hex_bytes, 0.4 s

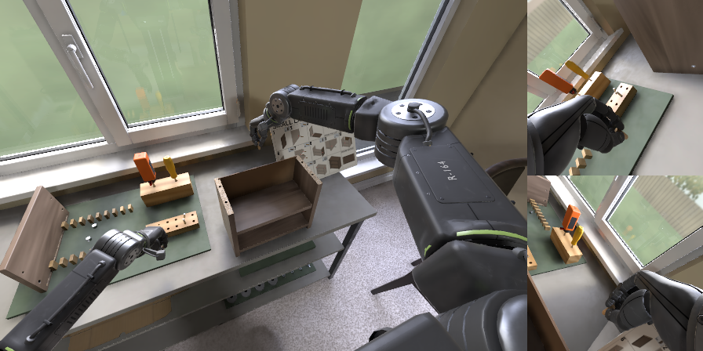R -14 437 606, 0 100 0, -67 0 74, 0, tips 13 33 103, 20 45 105, 5 45 104, -8 35 48, -18 35 43. L -309 630 332, -1 100 -1, 3 -1 -100, 0, tips 13 -35 103, 20 -48 105, 5 -45 104, -8 -36 49, -18 -34 44. Base. Head -22 44. Camera 1475, 0 70 72, 100 0 0

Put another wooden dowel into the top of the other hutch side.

7F47F6801800800800FEB80080080080080080080080080080080080080080080080D7FF7FC8027F8800FFF8008008008008008008008008008008008008008008004E33F87FA800800
